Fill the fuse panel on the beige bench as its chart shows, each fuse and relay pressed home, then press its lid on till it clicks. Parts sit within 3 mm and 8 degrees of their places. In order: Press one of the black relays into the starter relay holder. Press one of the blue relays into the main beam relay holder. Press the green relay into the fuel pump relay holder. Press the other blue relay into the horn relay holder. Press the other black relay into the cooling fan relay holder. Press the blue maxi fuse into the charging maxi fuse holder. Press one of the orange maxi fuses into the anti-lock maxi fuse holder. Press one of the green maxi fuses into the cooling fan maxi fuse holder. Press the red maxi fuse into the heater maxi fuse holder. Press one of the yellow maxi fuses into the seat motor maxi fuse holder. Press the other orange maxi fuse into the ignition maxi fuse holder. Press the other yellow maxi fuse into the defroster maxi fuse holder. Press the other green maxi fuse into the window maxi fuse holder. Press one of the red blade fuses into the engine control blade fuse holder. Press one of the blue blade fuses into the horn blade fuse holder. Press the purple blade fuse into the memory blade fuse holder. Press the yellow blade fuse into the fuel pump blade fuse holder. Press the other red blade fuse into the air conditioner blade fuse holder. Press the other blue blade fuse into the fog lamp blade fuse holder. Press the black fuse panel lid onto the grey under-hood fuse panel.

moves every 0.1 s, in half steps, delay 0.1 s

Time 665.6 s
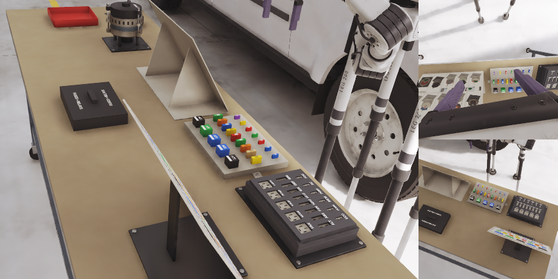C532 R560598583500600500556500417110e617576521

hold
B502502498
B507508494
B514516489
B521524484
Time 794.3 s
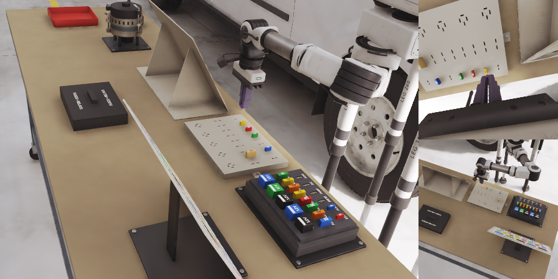C532 R544655549500600500459500591005e598598475

R543498401e611516461
R540500401e613504474
R540500401e611508482
R543500401
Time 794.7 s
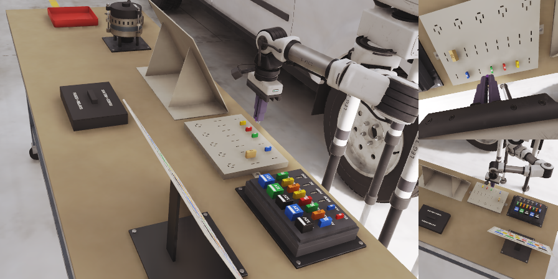C532 R553654527500600500459500591005e623601469

R543502401
R540502401
R540500401
R540500401
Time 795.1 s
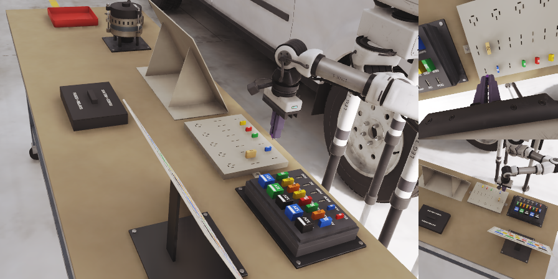C532 R561655508500600500459500591005e645607469

R541500400
R540500401
R542500402e562504519
R540500401
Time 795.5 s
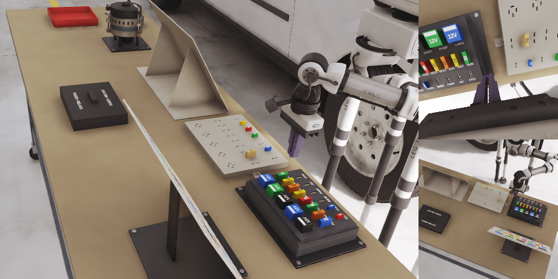C532 R569655486500600500459500591005e660610472

R540500401
R539504405500500500500e539482520
R537510413e533476519
R525520439
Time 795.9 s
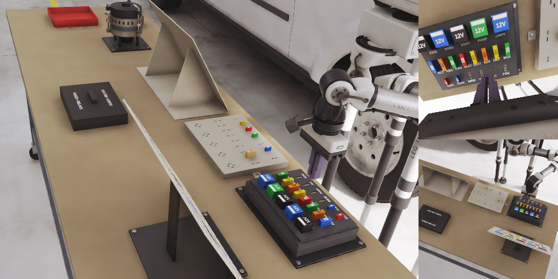C532 R578655465500600501459499591005e669608476

R513528466
R504520488
R501508498
hold
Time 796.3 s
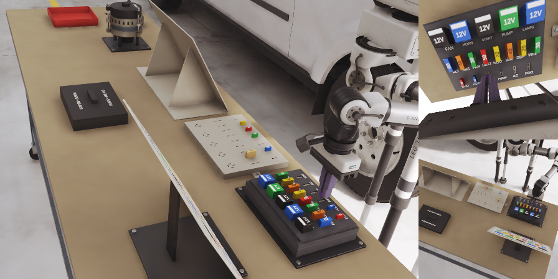C532 R581660459500600500459500591005e670610477

hold
R500504500
R500508500
R500512500
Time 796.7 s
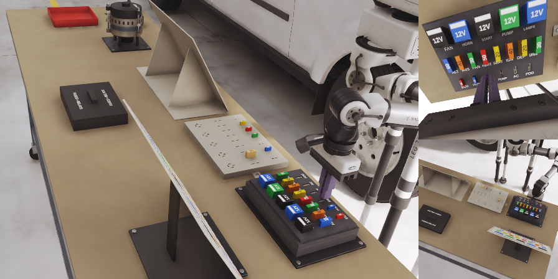C532 R581661459500600500459500591005e670611477

R500512500
R500512500
R500514500
R500518500
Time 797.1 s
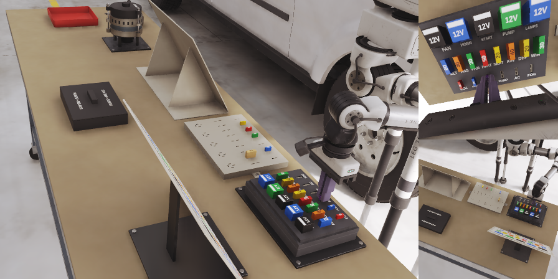C532 R581662459500600500459500591005e670611477

R500520500
R500518500
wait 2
R500506500
R500500500500500500510
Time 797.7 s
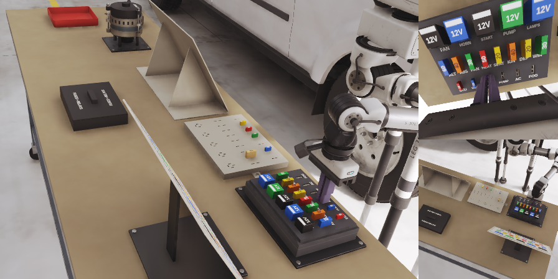C532 R581663459500600500459500591005e670612477

R500500500500500500509
hold
hold
hold
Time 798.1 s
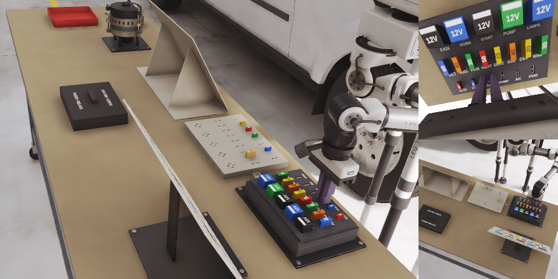C532 R581663459500600500459500591015e670612477

hold
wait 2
R499478502
R494458511
R482466543
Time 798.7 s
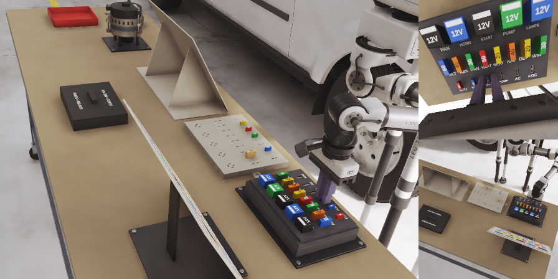C532 R581660459500600500459500591014e670610477

R469484576500500500503
R461494592
R461498597
R461500597
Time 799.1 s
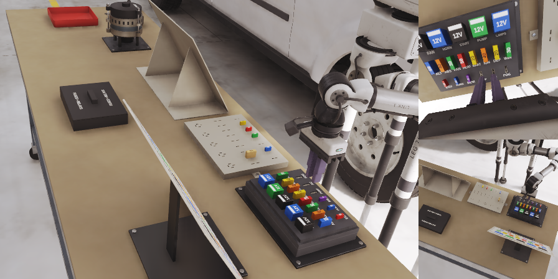C532 R574657476500600500459500591014e664606475

R460500599
R460500599
R460500599
R461500597e423484487
